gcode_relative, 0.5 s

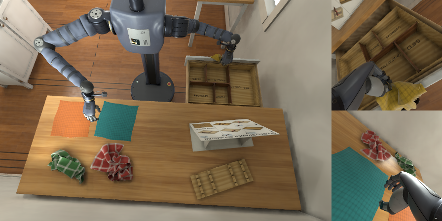R 540 -267 218, 3 0 -100, 100 -6 3, 39, tips 15 20 125, 21 73 125, 4 74 125, -13 74 122, -28 76 109. L -12 610 138, -38 -1 -92, -92 -2 38, 0, tips 14 -37 125, 22 -50 125, 3 -51 127, -12 -47 122, -28 -49 109. Base. Camera 788 196 1202, -30 -1 -95, -7 100 1

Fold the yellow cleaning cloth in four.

T1 G91 G1 X0.0 Y0.0 Z0.0 A0.0 B0.0 C0.0 S38.0
T2 G91 G1 X19.6 Y0.7 Z-15.0 A-0.1 B2.1 C0.0 S0.0
